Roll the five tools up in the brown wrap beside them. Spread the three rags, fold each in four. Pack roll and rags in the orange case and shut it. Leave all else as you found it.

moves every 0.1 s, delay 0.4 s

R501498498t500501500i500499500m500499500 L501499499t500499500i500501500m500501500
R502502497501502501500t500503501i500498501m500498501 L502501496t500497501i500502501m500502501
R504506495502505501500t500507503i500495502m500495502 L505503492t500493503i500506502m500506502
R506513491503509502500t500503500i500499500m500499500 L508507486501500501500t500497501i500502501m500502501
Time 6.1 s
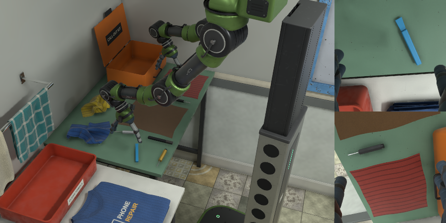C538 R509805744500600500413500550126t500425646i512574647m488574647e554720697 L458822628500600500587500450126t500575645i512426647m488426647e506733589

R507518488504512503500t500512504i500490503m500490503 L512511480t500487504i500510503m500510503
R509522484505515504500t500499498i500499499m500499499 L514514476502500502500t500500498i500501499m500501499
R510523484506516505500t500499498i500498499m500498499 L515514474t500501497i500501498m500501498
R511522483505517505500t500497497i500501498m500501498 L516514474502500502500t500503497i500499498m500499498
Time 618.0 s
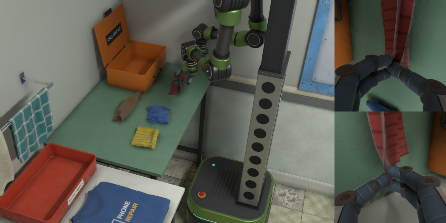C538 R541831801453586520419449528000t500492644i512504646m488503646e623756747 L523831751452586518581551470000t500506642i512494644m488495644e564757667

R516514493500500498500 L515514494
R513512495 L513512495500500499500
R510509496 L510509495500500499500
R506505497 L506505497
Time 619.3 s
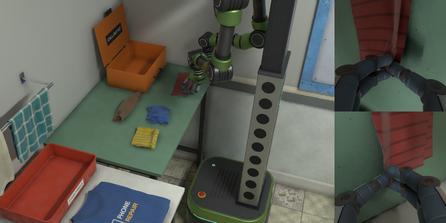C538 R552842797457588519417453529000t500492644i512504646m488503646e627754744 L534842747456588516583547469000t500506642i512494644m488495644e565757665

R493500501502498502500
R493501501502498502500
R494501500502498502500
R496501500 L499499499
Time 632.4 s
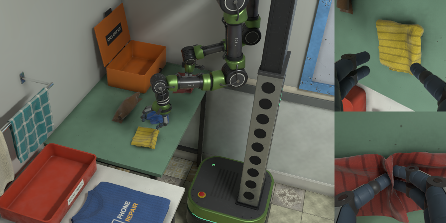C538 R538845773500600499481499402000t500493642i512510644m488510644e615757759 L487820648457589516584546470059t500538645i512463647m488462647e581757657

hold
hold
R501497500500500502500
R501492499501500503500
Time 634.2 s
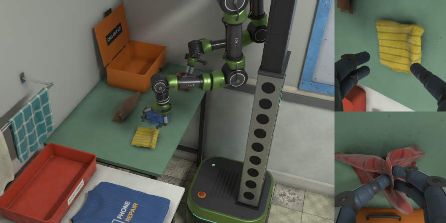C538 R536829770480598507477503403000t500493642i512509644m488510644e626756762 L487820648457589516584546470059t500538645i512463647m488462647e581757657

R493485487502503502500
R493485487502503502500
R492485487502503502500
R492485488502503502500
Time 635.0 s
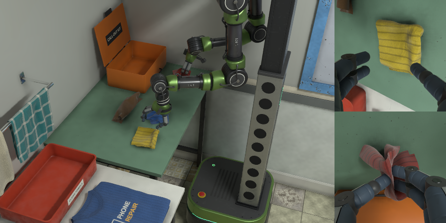C538 R531817762474596513471505404000t500493642i512509644m488510644e623756764 L487820648457589516584546470059t500538645i512463647m488462647e581757657

hold
R501500500
hold
hold
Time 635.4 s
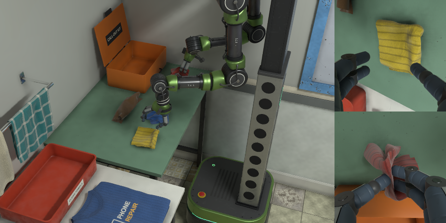C538 R529813759473595515469506405000t500493642i512509644m488510644e620757764 L487820648457589516584546470059t500538645i512463647m488462647e581757657

hold
hold
hold
hold
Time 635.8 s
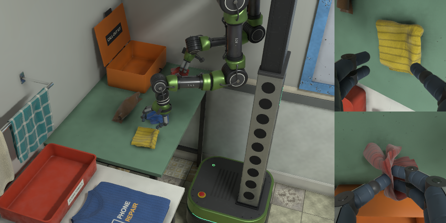C538 R529813759473595515468506405000t500493642i512509644m488510644e620757764 L487820648457589516584546470059t500538645i512463647m488462647e581757657

hold
hold
R497499498
R494498496499500501500
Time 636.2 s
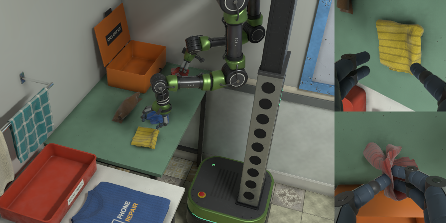C538 R529813759473595515468506405000t500493642i512509644m488510644e620757763 L487820648457589516584546470059t500538645i512463647m488462647e581757657

R489497493498500501500
R485496490497500501500
R482496489497500501500
R482496489497500501500
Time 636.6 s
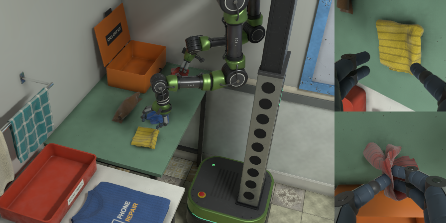C538 R529813759473595515468506405000t500493642i512509644m488510644e619757763 L487820648457589516584546470059t500538645i512463647m488462647e581757657

R482496489497500501500
R484496489497500501500
R486497491496500502500
R489500494496500502500
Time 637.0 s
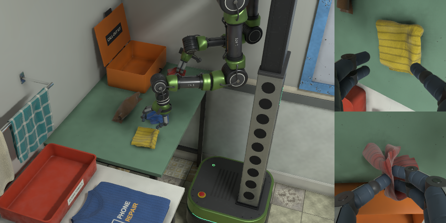C538 R523812755472595512468503405000t500493642i512509644m488510644e613757761 L487820648457589516584546470059t500538645i512463647m488462647e581757657

R495504499495500502500
R501508503495500502500
R507511508494500502500
R509512511493500502500
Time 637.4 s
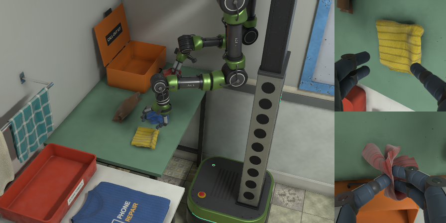C538 R517811752471595509468499405000t500493642i512509644m488510644e609758760 L487820648457589516584546470059t500538645i512463647m488462647e581757657

R511513513493500502500
R512513514493500502500
R513512515493499501500
R513512515493499501500
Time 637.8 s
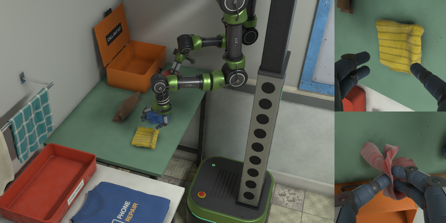C538 R516814752468595503468493405000t500493642i512509644m488510644e611758760 L487820648457589516584546470059t500538645i512463647m488462647e581757657

R513512515493500501500
R512513515493500501500
R513513515493500500500
R512513514493499500500
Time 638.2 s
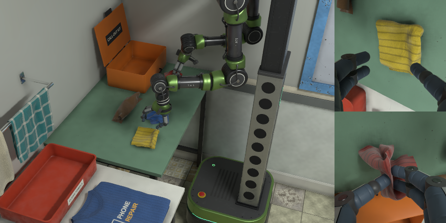C538 R520818757467594495469484406000t500493642i512509644m488510644e617757761 L487820648457589516584546470059t500538645i512463647m488462647e581757657

R513513514493499500500
R513513514493499500500
R512513514493500500500
R512513514494500500500
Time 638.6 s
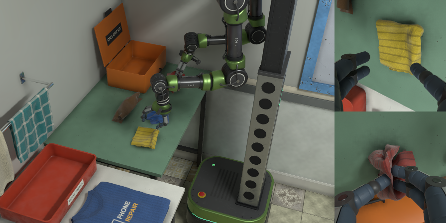C538 R525824763466593485470474408000t500493642i512509644m488510644e624756759 L487820648457589516584546470059t500538645i512463647m488462647e581757657

R512514514494499500500
R513514514494499500500
R512514514494499500500
R512514514493499500500
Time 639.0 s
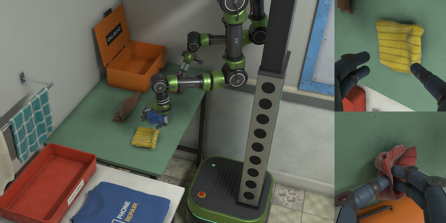C538 R529828768466591476470466411000t500493642i512509644m488510644e627755756 L487820648457589516584546470059t500538645i512463647m488462647e581757657

R512514514494499500500
R512513514494498499500
R512513514495498499500
R512512514495498499500
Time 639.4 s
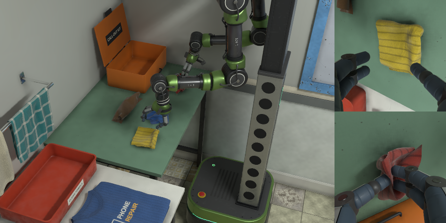C538 R532833772467589470471460413000t500493642i512509644m488510645e627755754 L487820648457589516584546470059t500538645i512463647m488462647e581757657

R510510512496499499500
R508507510
R505504506499500499500
hold
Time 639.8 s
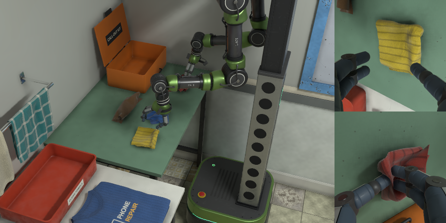C538 R537838777468587462473453416000t500493642i512509645m488510645e625755750 L487820648457589516584546470059t500538645i512463647m488462647e581757657

hold
hold
R499495497502501500500
R496490495504503499500
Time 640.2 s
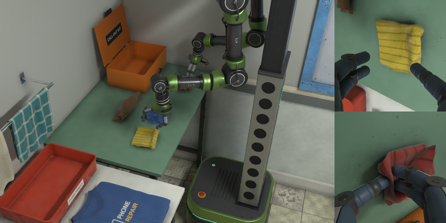C538 R539841780469586458473450417000t500493642i512509645m488510645e623756749 L487820648457589516584546470059t500538645i512463647m488462647e581757657

R493484492507505498500
R490479489509507498500
R488476487509509498500
R487475487509510497500
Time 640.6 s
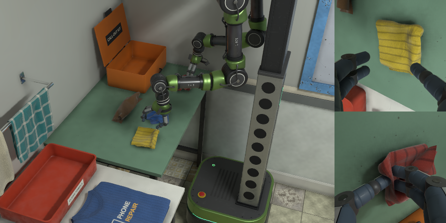C538 R539841780470586459473451417000t500493642i512509645m488510645e623756749 L487820648457589516584546470059t500538645i512463647m488462647e581757657

R487476487506511497500
R486477487504512497500
R485479486502514497500
R484479486500515497500t500513494
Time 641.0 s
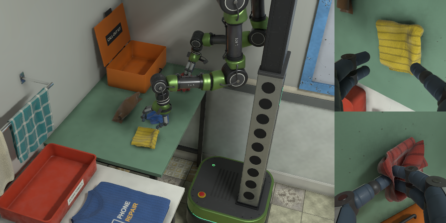C538 R536834777469590470465460415000t500493642i512509645m488510645e626755752 L487820648457589516584546470059t500538645i512463647m488462647e581757657

R484479486499516498500
R485479486498516498500
R485480486497516498500
R484481487496515498500i500489495
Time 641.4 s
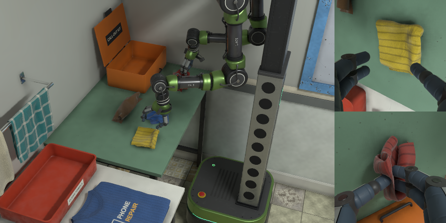C538 R531826773469593481451467419000t500493642i512509645m488510645e624756756 L487820648457589516584546470059t500538645i512463647m488462647e581757657

R484483488494515499500m500487495
R484485489491515500500
R485486491489515501500
R485487492487515501500
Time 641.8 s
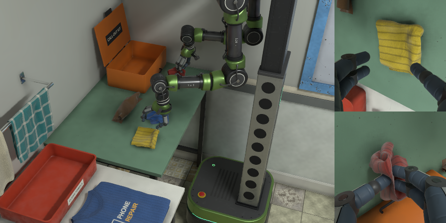C538 R525819768468594485435467431000t500493642i512509645m488510645e617757758 L487820648457589516584546470059t500538645i512463647m488462647e581757657

R486487492486515502500
R486488492486515502500
R487489492486515502500
R487490493485514501500
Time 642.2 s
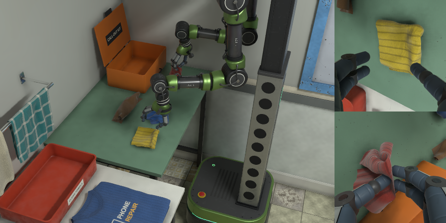C538 R519813764466592483424462448000t500493642i512509645m488510645e611758758 L487820648457589516584546470059t500538645i512463647m488462647e581757657

R489491494485513501500
R490493495484512500500
R492495496483512500500
R492496497483511500500
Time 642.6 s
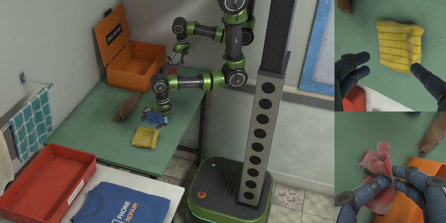C538 R513809761460588475417453470000t500493642i512509645m488510645e607758759 L487820648457589516584546470059t500538645i512463647m488462647e581757657

R493496497483511501500
R494497497483511501500
R494497497482511500500
R494497497483510500500
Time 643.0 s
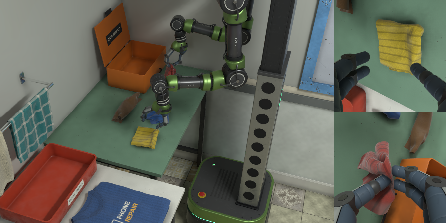C538 R509807759455582465414449493000t500493642i512509645m488510645e604758759 L487820648457589516584546470059t500538645i512463647m488462647e581757657

R495497498485508500500
R496498498489507500500
hold
hold
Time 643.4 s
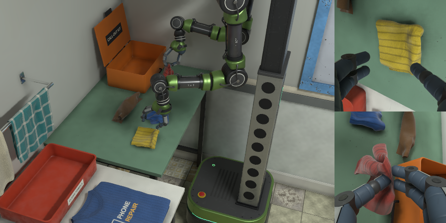C538 R506805757448572454415450518000t500493642i512509645m488510645e602758760 L487820648457589516584546470059t500538645i512463647m488462647e581757657

hold
hold
hold
hold
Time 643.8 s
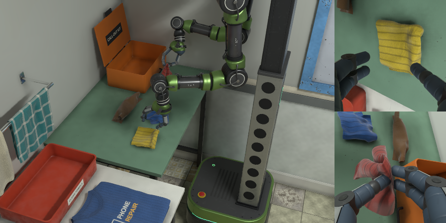C538 R504805757444566450417453530000t500493642i512509645m488510645e602758760 L487820648457589516584546470059t500538645i512463647m488462647e581757657

hold
hold
hold
hold
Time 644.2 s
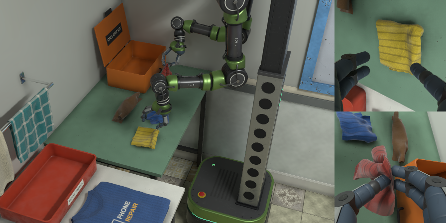C538 R504805757444566450417453530000t500493642i512509645m488510645e602758760 L487820648457589516584546470059t500538645i512463647m488462647e581757657

L498501491
L496503481
L492505467
L489507457
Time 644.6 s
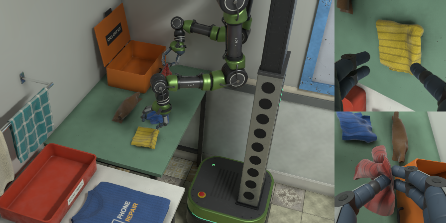C538 R504805757444566450417453530000t500493642i512509645m488510645e602758760 L487820648457589516584546470059t500538645i512463647m488462647e581757657

L487508451
L486508449
L487508449
L487507450499500500500
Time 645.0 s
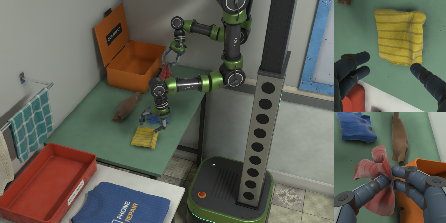C538 R504805757444566450417453530000t500493642i512509645m488510645e602758760 L485821641457589516584546470059t500538645i512463647m488462647e578757658

L489506458
L492504468
L496502481
hold
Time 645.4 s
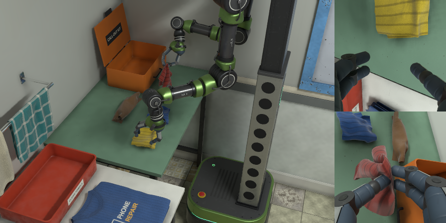C538 R504805757444566450417453530000t500493642i512509645m488510645e602758760 L479824623457589517583546470059t500538645i512463647m488462647e568758655

hold
hold
hold
hold
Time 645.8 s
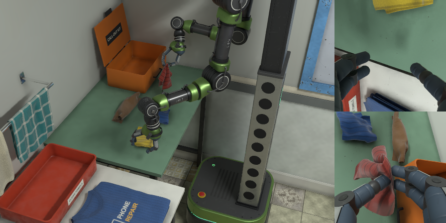C538 R504805756444566450417453530000t500493642i512509645m488510645e602758760 L476826612457589516583546469059t500538645i512463647m488462647e560757651

R501500502499503499500
R501500505498505498500
R501501508497509496500
R501501510496512495500
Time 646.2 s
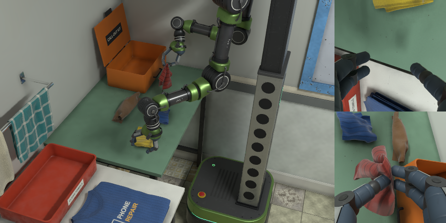C538 R504805757444566450417453530000t500493642i512509645m488510645e602758760 L476826612457589516584546469059t500538645i512463647m488462647e560757651

R500501511495514494500
R500501512495514493500
R500501512495514493500
R501501512496514493500
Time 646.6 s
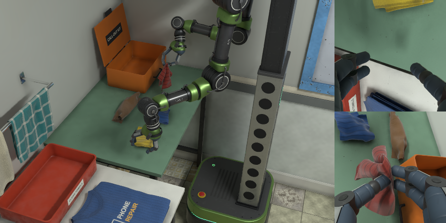C538 R504805758443567452418457537000t500493642i512509645m488510645e602758760 L476826612457589516584546469059t500538645i512463647m488462647e560757651

R501501512496514493500
R501501511495514494500
R501502511495514494500
R501504510495515494500
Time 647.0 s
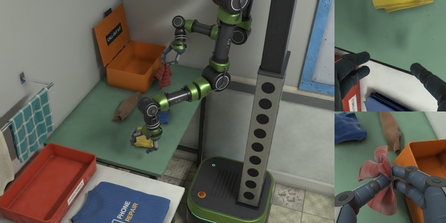C538 R504806763441569458423466554000t500493642i512509645m488510645e602758761 L476826612457589516584546469059t500538645i512463647m488462647e560757651

R502506507496515495500
R503508504496515496500
R504511500497514497500
R505512498497513498500
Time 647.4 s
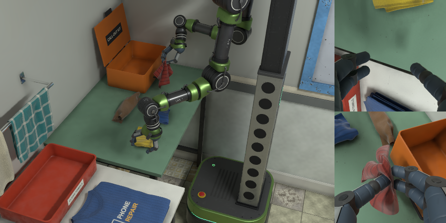C538 R504806767440571465431475568000t500493642i512509645m488510645e603758760 L476826612457589516584546469059t500538645i512463647m488462647e560757651

R506513494499510499500
R508513491502508501500
R508513488504505503500
R510513485506503504500
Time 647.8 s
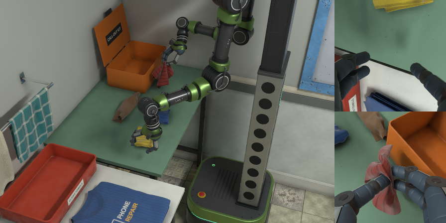C538 R504810768438573472443482580000t500493642i512509645m488510645e605758759 L476826612457589516584546469059t500538645i512463647m488462647e560757651

R510512484507501504500
R511512483507500504500
R511513483507500504500
R511514484507500504500
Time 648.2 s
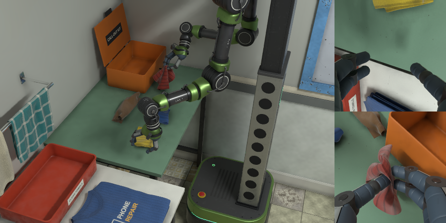C538 R507815764434573481452479585000t500493642i512509645m488510645e613757756 L476826612457589516584546469059t500538645i512463647m488462647e560757651

R510513484506500504500
R510513484506500504500
R510513483506500504500
R511513483506500504500
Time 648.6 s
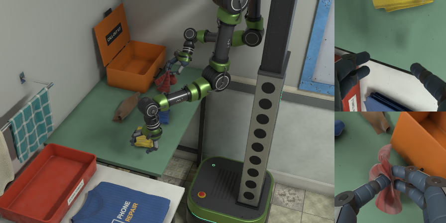C538 R510820758431571487453469583000t500493642i512509645m488510645e621757754 L476826612457589516584546469059t500538645i512463647m488462647e560757651

R511513483506500504500
R511513484505500503500
R510513484505500502500
R510513484505500502500
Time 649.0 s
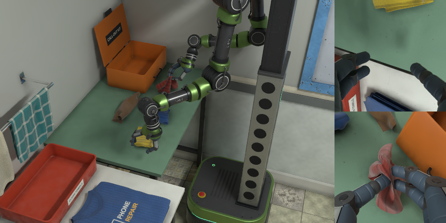C538 R512824753428569492454462580000t500493642i512509645m488510645e625756754 L476826612457589516584546469059t500538645i512463647m488462647e560757651

R510513483505500502500
R510514483505501502500
R510514483505501502500
R510513483505501501500
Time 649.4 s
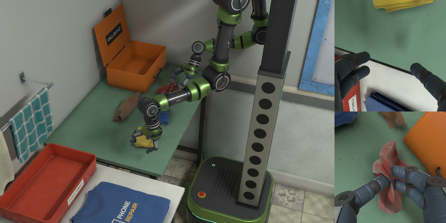C538 R516829748426567497456455578000t500493642i512509645m488510645e630755756 L476826612457589516584546469059t500538645i512463647m488462647e560757651

R510512484505501501500
R510512484505501501500
R511512483505501501500
R510512483505501501500
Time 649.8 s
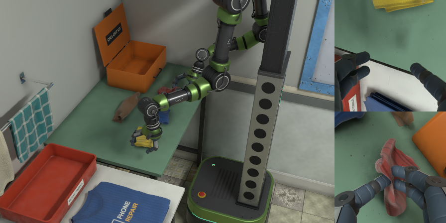C538 R519834742424565502458449575000t500493642i512509645m488510645e632754761 L476826612457589516584546469059t500538645i512463647m488462647e560757651

R509510485
R507507489502500500500
R505504494501500500500
hold
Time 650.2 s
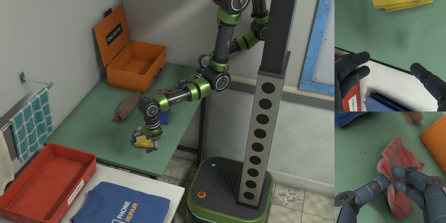C538 R522839736424564507459444572000t500493642i512509645m488510645e632754765 L476826612457589516584546469059t500538645i512463647m488462647e560757651

hold
hold
hold
hold
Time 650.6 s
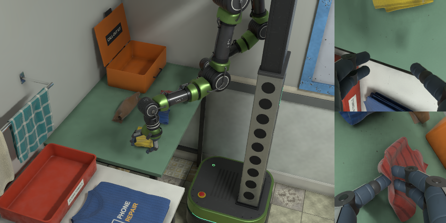C538 R524841732424564510460441570000t500493642i512509645m488510645e630754768 L476826612457589516584546469059t500538645i512463647m488462647e560757651

hold
R501500501
hold
hold
hold
R501500500
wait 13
Rt500508497i500492497m500490496
Rt500498501i500501500m500499499
Rt500491503i500506502m500505501
Rt500489503i500507502m500507501
Rt500491503i500506502
Rt500494502i500505501m500505501
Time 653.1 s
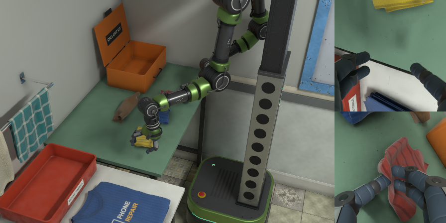C538 R524841732424564510460441570000t500493642i512509645m488510646e630754768 L476826612457589516584546469059t500538645i512463647m488462647e560757651

R502498499499500499500t500492500i500508500m500508500
R504497497498501497500t500497500i500503500m500503500
R507495496497501495500t500493500i500507500m500507500
R509493495496502494500t500497500i500503500m500503500
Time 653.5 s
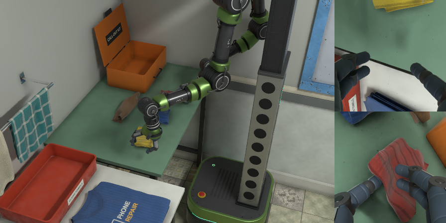C538 R524841732424564510460441570017t500482645i512516647m488516646e630754768 L476826612457589516584546469059t500538645i512463647m488462647e560757651

R510491496496501493500t500494500i500507500m500506500
R510490497497501492500t500498500i500503500m500503500
R510489499498500491500t500496500i500505500m500505500
R509489501499500491500i500503500m500503500
